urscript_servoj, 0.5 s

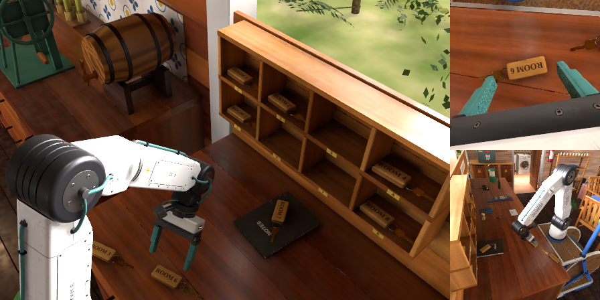R joints -18 12 124 -2 79 -2, 551 64 71, -54 -20 -82, -35 94 0, 95. Camera 271 -510 1008, 46 57 -68, 77 -63 -1
servoj([-0.3093, 0.2070, 2.1636, -0.0290, 1.3857, -0.0374])
rq_move(36)

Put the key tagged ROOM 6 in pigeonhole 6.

servoj([-0.3064, 0.2509, 2.2575, -0.0320, 1.2469, -0.0343])
